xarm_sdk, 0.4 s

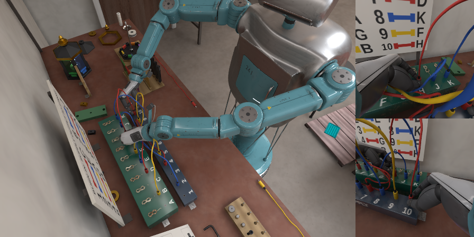R 621 -226 54, 9 63 -77, 100 -6 7, 1, tips 16 35 124, 16 56 125, 7 45 63. L 700 -117 82, 5 -66 -75, -100 -5 -2, 0, tips 17 -36 125, 16 -57 125, 7 -44 62. Base. Camera 753 401 890, -28 -48 -83, -85 52 -2
right.set_servo_cartesian([621.5, -225.9, 54.2, 174.8, -38.9, 89.9])
right.set_gripper_position(6)
right.move_thumb(16.5, 35.1, 123.7)
right.move_index(16.1, 56.2, 125.5)
right.move_middle(6.7, 45.4, 62.9)
left.set_servo_cartesian([700.0, -116.8, 82.5, -178.2, -41.5, -88.4])
left.set_gripper_position(0)
left.move_thumb(17.0, -35.9, 124.5)
left.move_index(16.0, -56.7, 125.2)
left.move_middle(6.7, -44.4, 62.4)
base.move(0.0, 0.0, 0.0)

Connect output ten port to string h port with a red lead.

right.set_servo_cartesian([620.7, -228.4, 57.7, 175.8, -38.4, 89.4])
right.set_gripper_position(16)
right.move_thumb(16.3, 34.2, 123.8)
right.move_index(15.6, 57.9, 125.7)
left.set_servo_cartesian([699.4, -114.9, 85.2, -179.2, -41.1, -87.8])
left.move_thumb(14.9, -31.8, 123.5)
left.move_index(15.1, -60.9, 124.3)
left.move_middle(5.8, -43.8, 68.5)
base.move(0.1, 0.0, 0.0)
